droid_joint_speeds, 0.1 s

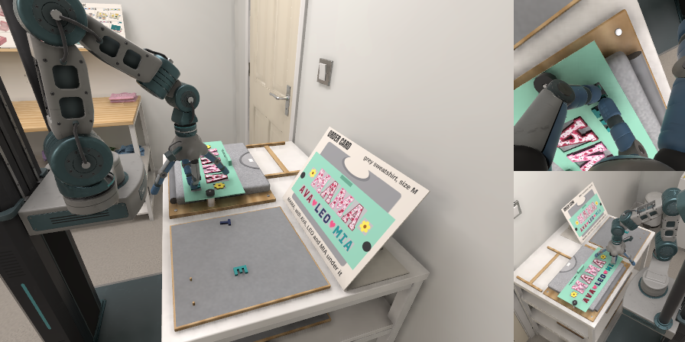R joints 80 -105 -2 136 0 45 -80, 324 -56 74, 0 0 -100, -26 97 0, 3, tips 0 -10 157, 111 0 148, 0 11 158, -113 0 147. Torso joints 576. Base. Camera 307 -775 507, 26 83 -49, 96 -28 2

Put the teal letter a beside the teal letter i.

[0.00, 0.00, 0.00, 0.02, 0.00, -0.03, 0.00, 1.00, 0.000, 0.000, 0.000, 0.000, 0.000, 0.000, 0.000, 0.000, 0.000, 0.000, 0.000, 0.000, 0.000, 0.000, 0.000, 0.00]
